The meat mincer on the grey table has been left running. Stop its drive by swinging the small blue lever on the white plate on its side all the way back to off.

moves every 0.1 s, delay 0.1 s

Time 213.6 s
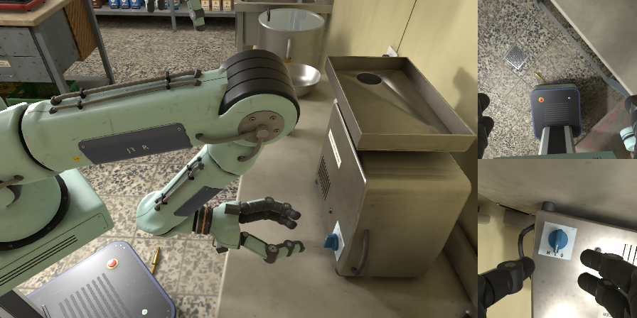C543 R532643346598518496502514599052t500462677i515536678m485536678e508554338 L466560444500600500567500426152t500592677i515409678m485409678e378488441

hold
hold
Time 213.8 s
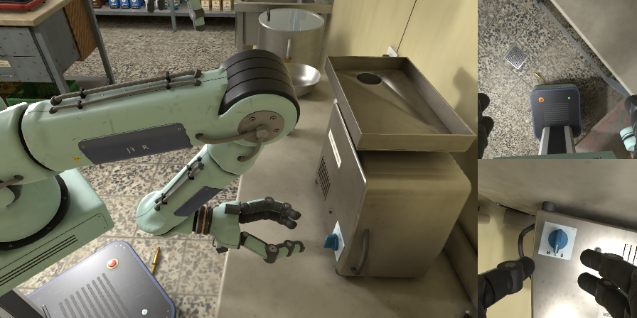C543 R532643346598518496502514599052t500462677i515536678m485536678e508554338 L466560444500600500567500426152t500592677i515409678m485409678e378488441

hold
hold
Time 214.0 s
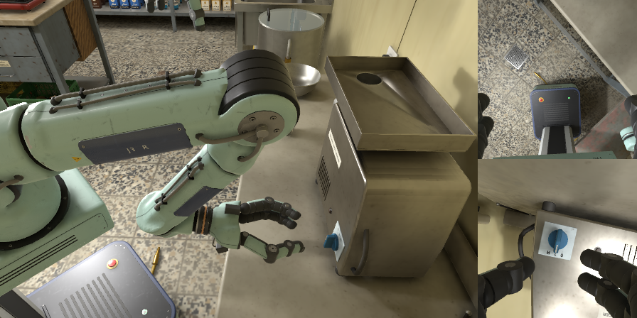C543 R532643346598518496502514599052t500462677i515536678m485536678e508554338 L466560444500600500567500426152t500592677i515409678m485409678e378488441

done
